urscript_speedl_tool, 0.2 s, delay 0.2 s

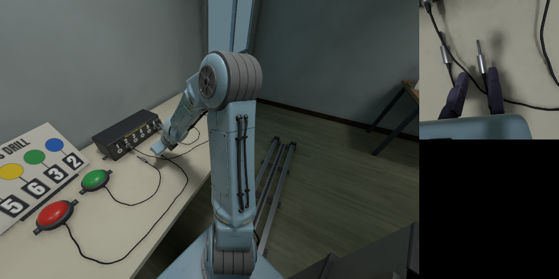R -215 503 529, -49 80 34, 56 -1 83, 31. Base. Camera 557, 0 65 76, 100 0 0

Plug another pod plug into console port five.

speedl(in_tool([0.000, 0.000, 0.000, 0.00, 0.00, 0.00]), a=5)
rq_move(144)
set_base([0.000, 0.000, 0.00])
